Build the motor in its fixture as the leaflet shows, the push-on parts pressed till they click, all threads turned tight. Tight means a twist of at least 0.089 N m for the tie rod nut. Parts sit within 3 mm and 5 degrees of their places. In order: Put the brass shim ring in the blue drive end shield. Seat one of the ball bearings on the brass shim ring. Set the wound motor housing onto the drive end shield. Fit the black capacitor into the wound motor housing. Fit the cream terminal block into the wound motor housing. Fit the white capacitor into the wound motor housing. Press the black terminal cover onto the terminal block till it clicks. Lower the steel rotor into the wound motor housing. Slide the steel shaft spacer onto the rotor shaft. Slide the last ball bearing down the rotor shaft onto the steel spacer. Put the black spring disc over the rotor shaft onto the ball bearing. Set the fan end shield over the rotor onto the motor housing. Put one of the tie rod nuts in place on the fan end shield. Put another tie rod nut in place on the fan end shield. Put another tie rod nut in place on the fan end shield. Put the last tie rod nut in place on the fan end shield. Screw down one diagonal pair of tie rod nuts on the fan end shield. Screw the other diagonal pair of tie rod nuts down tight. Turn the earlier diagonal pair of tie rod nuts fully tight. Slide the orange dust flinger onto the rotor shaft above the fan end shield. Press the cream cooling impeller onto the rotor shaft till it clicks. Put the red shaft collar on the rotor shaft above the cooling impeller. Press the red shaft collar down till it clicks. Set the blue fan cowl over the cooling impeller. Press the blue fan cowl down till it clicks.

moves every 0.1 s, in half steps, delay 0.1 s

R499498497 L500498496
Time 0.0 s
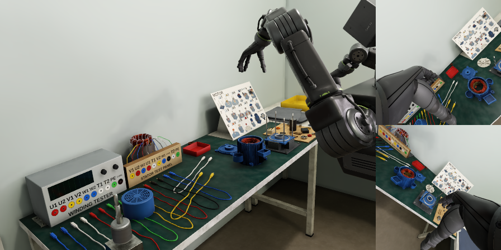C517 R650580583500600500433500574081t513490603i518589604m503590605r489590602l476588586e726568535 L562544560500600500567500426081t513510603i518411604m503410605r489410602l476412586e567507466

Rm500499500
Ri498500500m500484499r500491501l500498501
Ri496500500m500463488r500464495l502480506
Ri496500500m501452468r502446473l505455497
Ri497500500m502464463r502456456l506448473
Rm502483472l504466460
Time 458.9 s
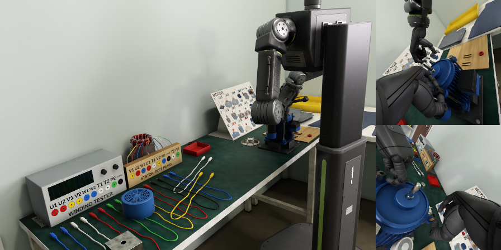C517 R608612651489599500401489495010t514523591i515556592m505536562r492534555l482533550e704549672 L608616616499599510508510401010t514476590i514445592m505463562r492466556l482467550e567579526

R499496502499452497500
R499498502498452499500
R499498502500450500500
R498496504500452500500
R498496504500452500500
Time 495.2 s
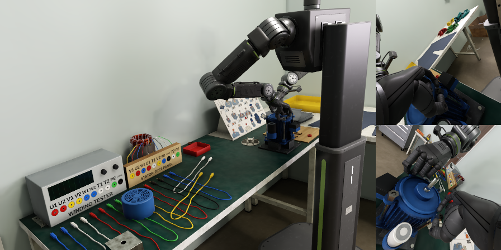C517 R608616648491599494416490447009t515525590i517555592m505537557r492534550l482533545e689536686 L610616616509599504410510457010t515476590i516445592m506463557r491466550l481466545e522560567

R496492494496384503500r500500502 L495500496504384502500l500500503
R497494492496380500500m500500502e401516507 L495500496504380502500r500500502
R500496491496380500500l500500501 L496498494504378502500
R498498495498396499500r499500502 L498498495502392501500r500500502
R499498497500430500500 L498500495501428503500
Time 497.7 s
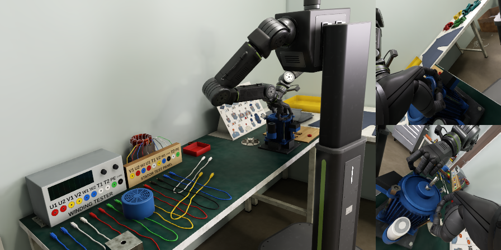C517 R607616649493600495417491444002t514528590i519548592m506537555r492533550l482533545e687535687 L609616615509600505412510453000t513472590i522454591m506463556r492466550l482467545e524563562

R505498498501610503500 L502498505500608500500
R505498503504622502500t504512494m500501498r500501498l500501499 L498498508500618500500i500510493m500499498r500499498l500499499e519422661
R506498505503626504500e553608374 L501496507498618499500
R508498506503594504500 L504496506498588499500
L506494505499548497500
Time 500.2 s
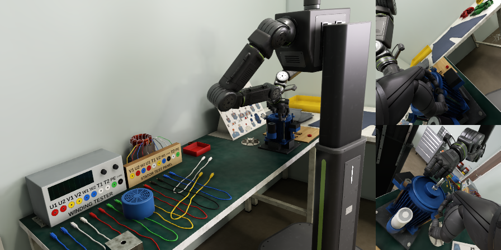C517 R608617650495600493448491415009t515524590i515554592m506537560r492534551l482533547e683537687 L609616616507599507440510420009t515476590i515445591m506464562r492466554l482467548e529568554

R501494489496368500500m500500502l501499502 L496498494504366502500l500500501e665564394
R502496492498408499500i499502501l500500501 L497498492501404503500l500500501
R502498496500450500500 L498498495501448503500
Ri500501500l500501501 L499500497501480503500l501500501
hold
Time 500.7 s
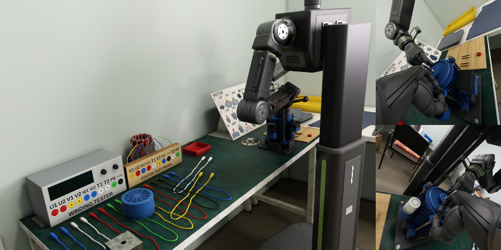C517 R608616648501599489514489402009t514524590i514555592m506537562r492534555l482532549e663539688 L609616615500599510505510401009t515476590i515445591m506464562r492466556l482467549e555580535

hold
hold
Ri500499500
R501498498
Rr500500501
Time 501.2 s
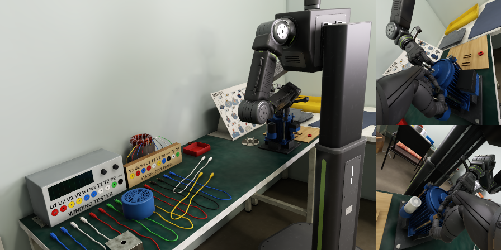C517 R608616649502599490517489402010t514524590i515555592m506537562r492534555l482533550e663539688 L608616615499599511508511401009t515476590i515445591m506464562r492466556l483467550e557580534

hold
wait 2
Rt500505500i500495500 L502498501500546500500t500496500i500505500
R499500497500502500500 L501498503500586500500
R499500497i501495500 L499498502500596500500t500496500
Rt501497500i501495500 L496498500500578500500t500502500i501505500
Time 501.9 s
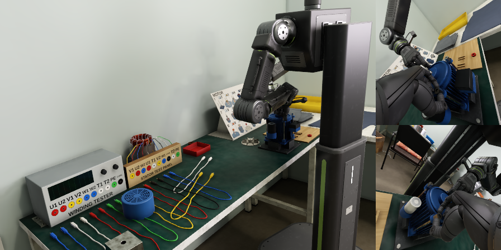C517 R608616649501599490517490402006t514526590i515552592m506537562r492534556l482533550e663539688 L609616616500599511495511401006t515474590i515447591m506464562r492466556l483467550e550578537

R501498498500502500500t500498500i500499500 L498498499500548500500
Rt501503498i501495497m500500499r500500499 L501498498498526499500t500500499i500501499
R503498499500504500500t501509496i502492494m500500497r500500497l500500498 Lt501494498i501505497m500500499r500500498l500500499
R501500498500510500500t501509496i502491494 L502500496499510497500t501490495i502509494m500500497l500500498
R500500500500548500500m500500497 L501500498501536498500t501490495i502510494r500500497
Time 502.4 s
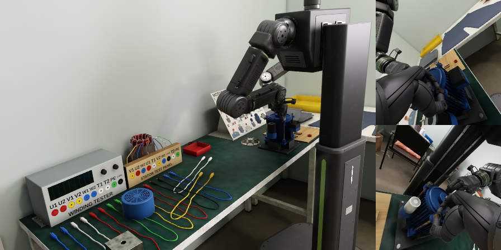C517 R608616649501599489515489402004t515527590i516549592m506537561r492534555l482533549e663539688 L609616616504599509453510412004t515474590i515450592m506464562r492466555l483467550e537573544

R502500501500590500500t501509496i501490495m500500497r499500498l501500498e587494500 L503498499500568500500t501489495i502512494m500500497l500500498e430454579
R504500502500622500500t501510496r499500498 L503498499500590500500m500500497r500500498l501500498
R505500503500634500500i501489494m500500497r500500498l501500498 L502498501500598500500r500500498
R505500503500626500500t501511496i501488494r500500498l500500498e588474494 L502498501500590500500m500500497r500500498l500500498
R504498500499612502500t501510496i501488493m500500498r500500498e575488488 L500498500500580500500r500500498l500500498
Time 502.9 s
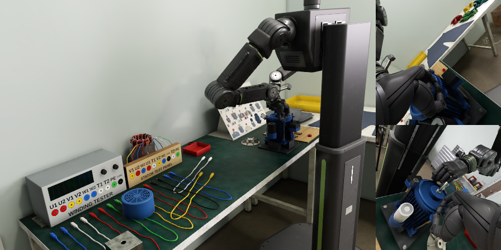C517 R607616649496600492456491411003t515528589i517549592m506537557r492534551l483533546e679537688 L609616616508599507419510442002t514473590i515451592m506464557r492466552l483467547e525564560

R504498497496600503500m500500498r500500498l500500498e585530463 L500500500498574499500
R503498495496598505500 L500500500498574499500m500500498r500500498l500499498
R504498495498604504500 L501498498497576501500
R505498498502612501500t502510495m500501498r500501499l500501499 L501498498499582502500
R504498500502626501500 L502498496500590500500i502512493m500499499r499499499l500499499
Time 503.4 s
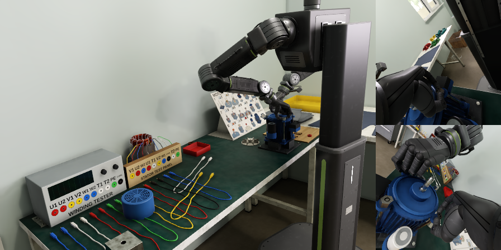C517 R607616649491600496406490467003t514528590i515549592m506537554r492534549l482533544e697544679 L610616616510599501401510495002t515472590i515451592m506464554r492466549l482466544e520550585

R505498503504618502500 L502498496500584500500
R505498503503582504500 L502498496499556497500
Rr499501499l500501499
Lt503490495i497512492r500499499
hold
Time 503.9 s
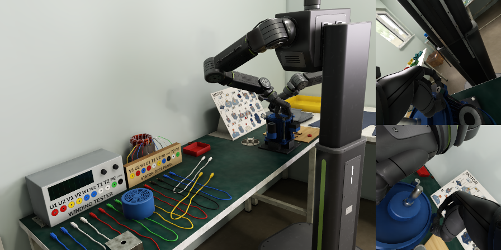C517 R608616650490599503406490533003t516528590i515550592m506538552r492535548l482534543e706561661 L610616616510599496410510542002t513472590i521452592m506463553r491466548l482465543e526546599

hold
Rt500508496i502489494r500501500 Lt503492496i500510493
Rt500503499i501496498 Lt501497499i501504498
R503498499500498500500t500499500i500501500r500499500 Lt499500500i501500500
R503498499500492500500r500499500 L499500497499492502500t499501500i500499500
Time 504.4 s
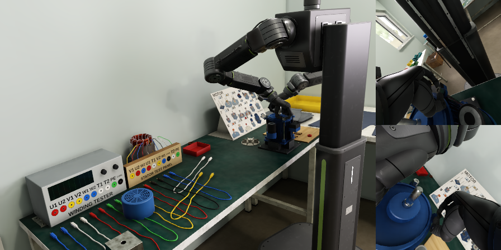C517 R608616650490599503407490535003t516528590i515550592m506538552r491536547l482535542e706561660 L610616616510599496410511542002t514472590i517451592m506463553r492465547l482465543e526546599

R501500498501458498500t500497500i499502500 L498500499501460503500t500502500i501498500
R499500497501422498500t500497500i500502499 L498502499502422501500t500503500i501498500
R497500496500396500500t500496500i500503499 L496500498503396499500t500504500i501496500
R496498498499388502500t500498500 L500498496502388496500t500502500
R497496501499390502500 L500496496502390496500
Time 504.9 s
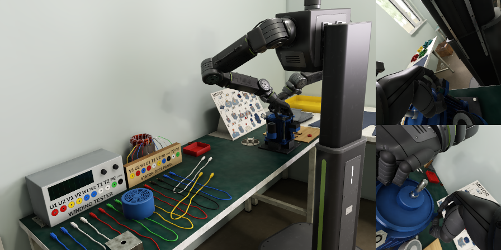C517 R608616649491600500400491499008t516525590i515554592m506538552r491535547l482535542e704554669 L609616616509600499401509509007t514475590i519447593m506463553r492465547l482465543e521547591

R498496504499396502500m500499504r500500502l501498502 L500496496501394498500i498498499m500501503r500500502l500500502
R498496508500398500500t499500501m500498506r500499505l500498504 L497498496503392499500i498499499m500501506r500501503l500501503
R498498508502392501500m500499507r500499504l500499503 L495498497502388501500l500501502
R497496501499386502500m500500505l500499505 L495500497504382502500i498500500m500500504
R496494494496380503500m500500504r500500502 L495500497504378502500m500500503r500500502l500500501
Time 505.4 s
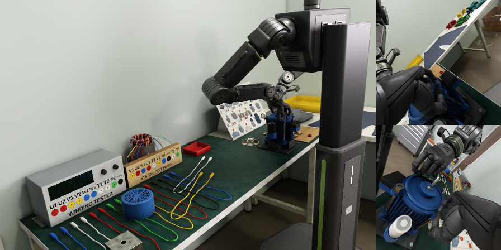C517 R608617650494600494430491429009t515524591i515555592m506536558r491534551l482533546e686537687 L610616616508600506423510436009t514476590i517444592m506464558r492466550l482466545e525565560

R498494490496380500500e394512508 L495500496504378502500
R501494489498380499500i500501500r500500502e384506506 L496498494504378502500t501500500l500500501
R501496494498404499500r500500502 L497498492502402501500i499500500r500500502l500500501e632542426
R499498497498440499500i499501500 L498498495501438503500l500500501
Rl501500501 L499500497501472503500l500500501
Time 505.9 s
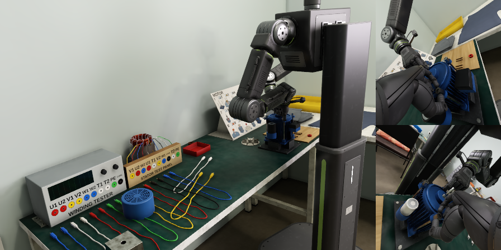C517 R608616649500599489505489401009t515524591i515555591m506536562r491534554l482532549e666539688 L609616616501599510496510401009t514476590i515445592m506464561r492466552l482466547e551578537

R501500498r500500501 Lm499500501r500500502l500500501
Ll500500501
Ll500500501
Rt500503500i500497500 Lt500497500i501504500r500500501l501501502
Rt500505500i501495500 Lt500495500i501505500l501501502
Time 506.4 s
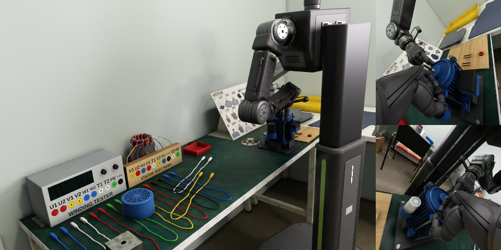C517 R608616649502599489517489402009t515524591i514555592m506536562r492534555l482532550e663539688 L608616616499599511508511401009t515476590i514445592m505464562r492466555l481466548e557580534

R501498498502502501500m500501501 L501500498500502500500t500496500i501505500e507500490
Rt500498499i501495500 Li500505500e511498486
Rt500497499i500495500 L501500498500502500500t500503500i500505500
R501500498500502500500t500498499i500499500 L501500498500502500500t500501499i500502499e507498490
Rt500504498i500496497m500500499r500500499l500501499 Lt500495497i501506496m500500499r500500498l500500499e503500495
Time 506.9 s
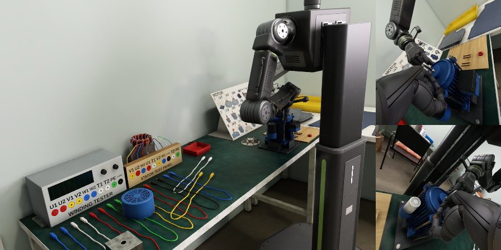C517 R608616648501599489516489402006t515525590i515549592m506537563r492534555l482532550e663539688 L608616616499599511507511401004t515474591i515451593m505464562r492466555l482467550e558580532

R500500500500504500500t501509496i502493495m500500497r500500498l500500498 L500500496500502500500t501490495i502510493m501500497l500500498
R501500498500514500500t501512495i502490494r500500497 L499500497500512500500t501490495i502511493r500500497l501500498
R503498499500552500500t501510496m500500497l501500498 L501498498500552500500t501489496i502512494m500500497l501500498
R502498501500594500500t501511496i502489494m500500497r500500498l501500498e591494500 L502498501500596500500m500500497r500500498l501500498
R502500501500624500500r500500498 L502498501500626500500r500500498
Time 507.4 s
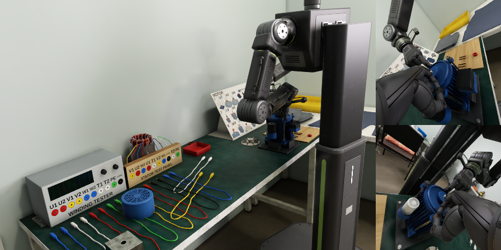C517 R608616649500599490499490401004t514527590i515549591m506537559r492534552l482533548e666539688 L608616616501599510490510401002t514472590i518451592m505464558r492466553l483467547e555579533

R503500504500634500500t502511495m500500497r500500498l500500498 L502500501500634500500i498511493m500500497r500500498l500500498
R505500504500626500500r500500498l500500498 L502500501500624500500t504489495r500500498l500500498
R506498501497612501500e580496481 L502498501498612499500e400420645
R504498495496602503500m500500498r500500498l500501498e592538454 L499498502498604499500m500499498r500500498l500499498
R504498495496602505500 L499498502498602499500
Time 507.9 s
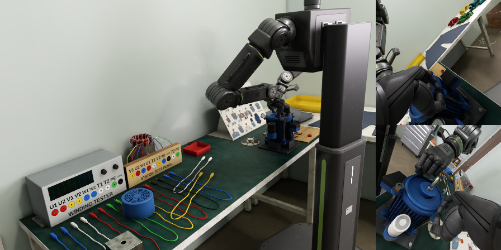C517 R607616649494600495422492438003t515528590i516550592m506537556r492534550l482533545e686536687 L610616616508599506416510446002t513473590i515451592m505464555r492466550l482467545e528567556

R506498496498606504500 L500498500498604499500
R505498498501616503500m500501498r500501499l500501499 L500500500498614499500m500499499r500499499l500499499e500428656
R504498500504628502500 L503500499498624499500
R505498503504612502500 L503498499498606499500
R505496503503574504500 L503496499499568497500
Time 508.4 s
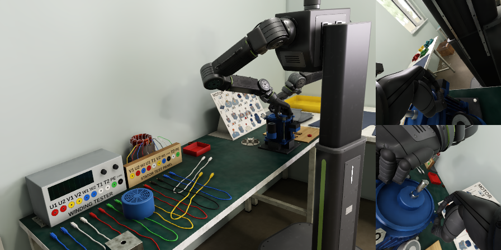C517 R608616649491600500401491512003t513528589i516549592m506538553r492534548l482534543e704555668 L610616616509600498403509523003t515473590i515451592m505462553r492465548l482465543e522551588

Rt503509496r500501499l500501499 Lr499499499
R504498502
Ri502487492
hold
Rt501506497i502490495r500501500 Lt502492496i502508495
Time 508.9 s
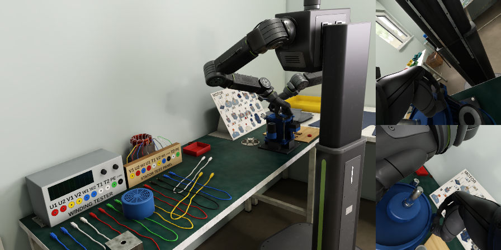C517 R608616650490599503407490534003t516528590i515550592m506538553r492535547l482535542e706562659 L610616616510599496410510543003t515473590i515451592m505462553r491464547l482465543e526549596

Rt500502499i501497499r500501500 Lt500498499i500503499
Rt499500500i501501500r500499500 Lt500501500i500499500
R503498499500498500500t499498500i500502500r500499500 L501500498500498500500t500502500
R503500499500486500500t499497500 L500500500500488500500t500502500i500498500
R500500496500446500500t500497500i500502499 L498502499499448502500t500503500i500498500
